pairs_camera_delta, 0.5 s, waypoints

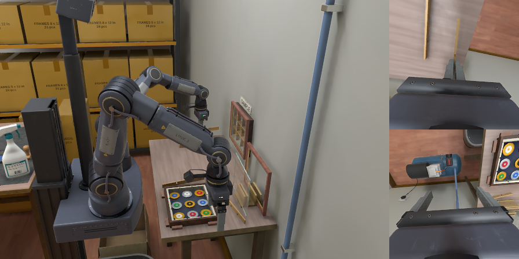R 66 265 1014, -1 90 43, -18 -42 89, 110. L 34 -5 1885, -1 90 43, -30 -42 86, 4. Base. Camera 876, 1 -90 -43

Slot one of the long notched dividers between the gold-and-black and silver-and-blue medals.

R: position x=+0 y=+1 z=-1 rotation rx=+0.1 ry=+0.0 rz=+0.0 | L: position x=-8 y=+80 z=-187 rotation rx=+0.5 ry=-24.3 rz=-11.9 grip=-3
